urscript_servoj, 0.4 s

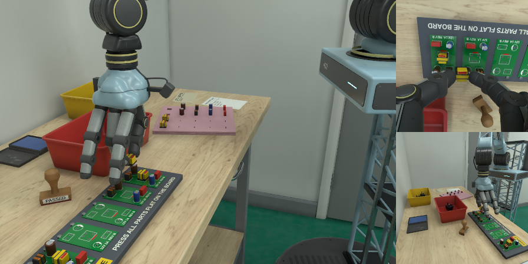R joints -11 40 18 103 -16 39 -35, 668 286 101, 0 3 -100, 30 95 3, 18, tips 0 -21 176, 30 106 171, 0 20 178, -30 106 171. Torso joints 562. Camera 507 962 431, 2 -92 -39, -100 -2 0
servoj([-0.1894, 0.7055, 0.3183, 1.7908, -0.2813, 0.6761, -0.6160])
rq_move(225)
set_thumb([0.000, -0.021, 0.176])
set_index([0.030, 0.106, 0.171])
set_middle([0.000, 0.020, 0.178])
set_ring([-0.030, 0.106, 0.171])
set_torso([0.562])

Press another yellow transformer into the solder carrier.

servoj([-0.2488, 0.7606, 0.2981, 1.7573, -0.2893, 0.6391, -0.5556])
rq_move(249)
set_thumb([0.000, -0.017, 0.175])
set_index([0.030, 0.106, 0.170])
set_middle([0.000, 0.014, 0.177])
set_ring([-0.030, 0.106, 0.170])
